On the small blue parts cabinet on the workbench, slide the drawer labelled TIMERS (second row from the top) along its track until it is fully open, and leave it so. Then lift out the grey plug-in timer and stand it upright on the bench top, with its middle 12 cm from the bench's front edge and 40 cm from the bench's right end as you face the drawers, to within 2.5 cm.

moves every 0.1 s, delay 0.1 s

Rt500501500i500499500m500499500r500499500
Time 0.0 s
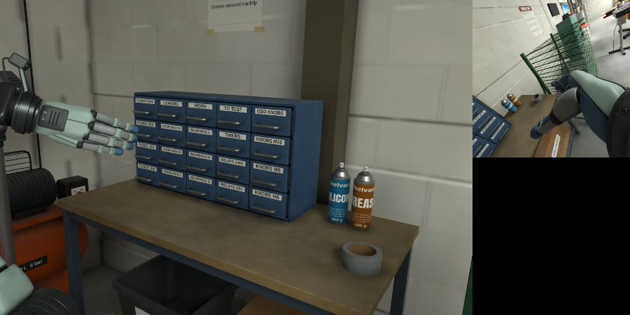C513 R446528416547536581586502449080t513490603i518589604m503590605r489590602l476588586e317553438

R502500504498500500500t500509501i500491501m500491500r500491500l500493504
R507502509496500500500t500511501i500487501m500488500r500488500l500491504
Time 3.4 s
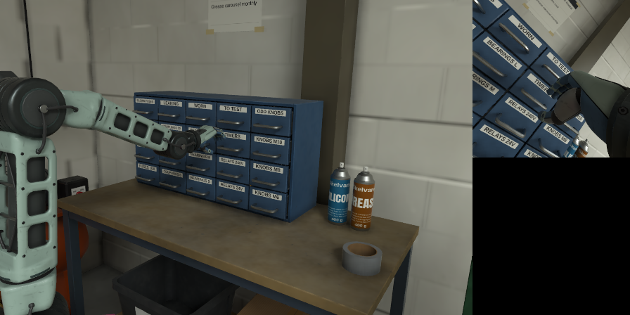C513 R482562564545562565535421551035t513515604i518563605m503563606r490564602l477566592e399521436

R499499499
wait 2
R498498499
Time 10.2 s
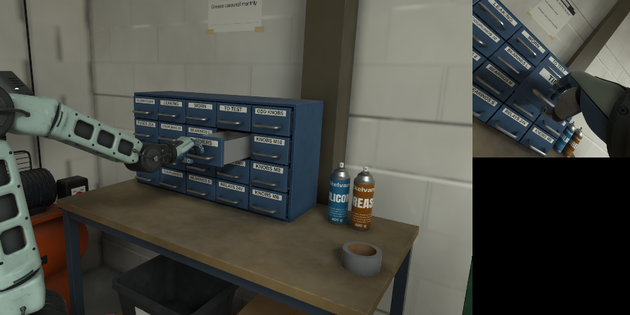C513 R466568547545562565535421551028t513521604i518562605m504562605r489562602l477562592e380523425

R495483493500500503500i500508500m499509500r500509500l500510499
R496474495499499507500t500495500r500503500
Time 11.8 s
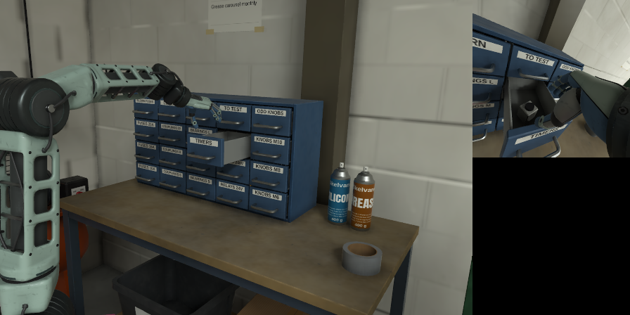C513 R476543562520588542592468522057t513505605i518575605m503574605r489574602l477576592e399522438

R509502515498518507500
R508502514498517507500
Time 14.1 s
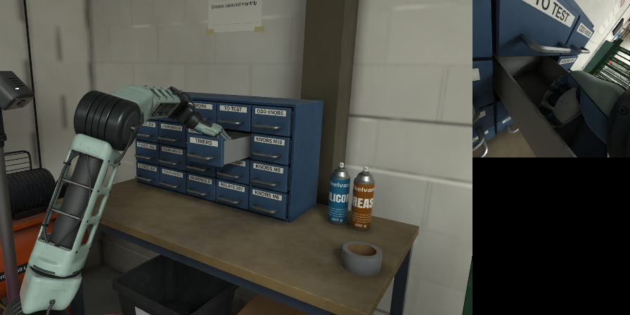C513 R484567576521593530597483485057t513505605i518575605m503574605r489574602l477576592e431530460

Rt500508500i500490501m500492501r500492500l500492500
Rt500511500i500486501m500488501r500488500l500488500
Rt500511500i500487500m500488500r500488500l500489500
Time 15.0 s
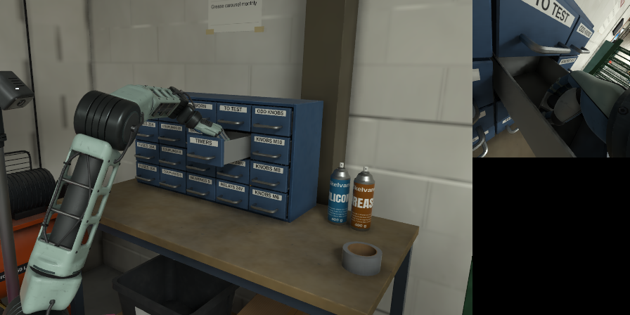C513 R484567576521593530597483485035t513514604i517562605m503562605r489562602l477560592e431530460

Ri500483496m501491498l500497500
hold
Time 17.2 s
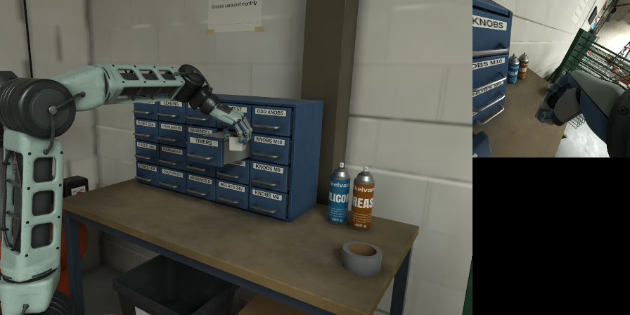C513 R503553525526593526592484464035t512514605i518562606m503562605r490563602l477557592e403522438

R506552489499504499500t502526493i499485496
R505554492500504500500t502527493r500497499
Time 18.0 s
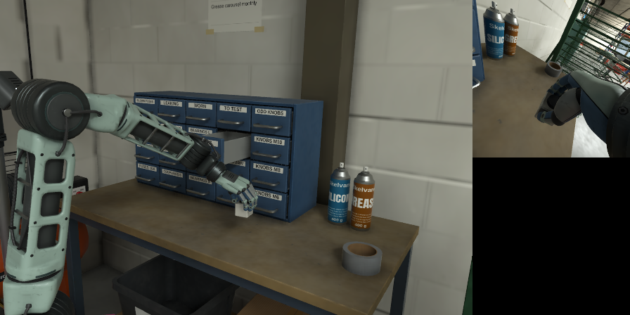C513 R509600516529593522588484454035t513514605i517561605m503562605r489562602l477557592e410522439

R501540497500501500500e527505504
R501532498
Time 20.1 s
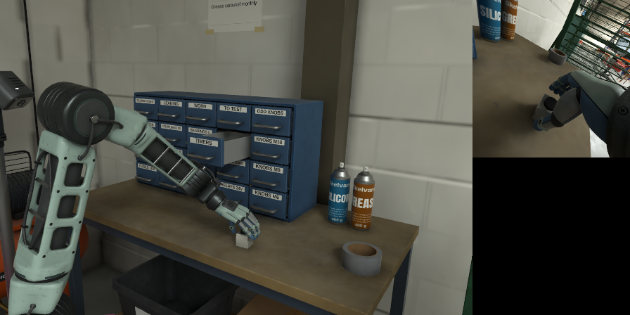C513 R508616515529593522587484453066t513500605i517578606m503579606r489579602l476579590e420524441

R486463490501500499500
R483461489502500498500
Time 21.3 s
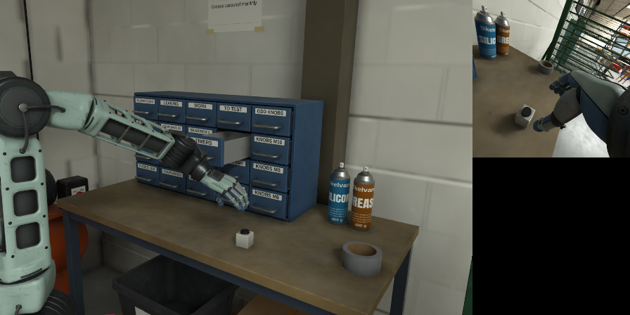C513 R499593508532592524587483453067t512499605i517579606m503579606r489579602l476580590e393521435

hold
hold
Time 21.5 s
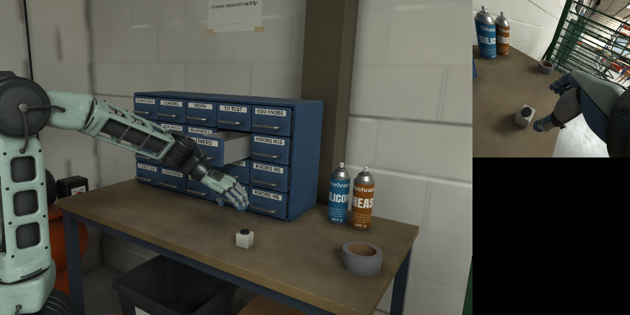C513 R499593508532592524587483453067t512499605i517579606m503579606r489579602l476580590e393521435

hold
hold
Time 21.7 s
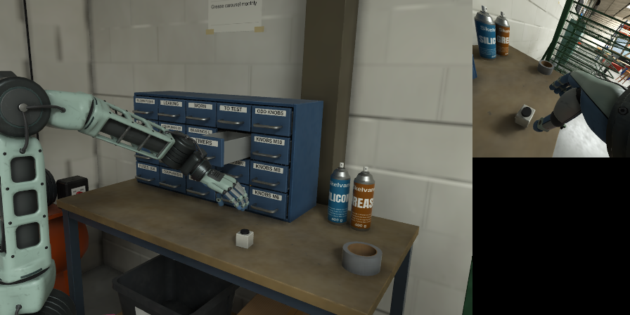C513 R499593508532592524587483453067t512499605i517579606m503579606r489579602l476580590e393521435

done
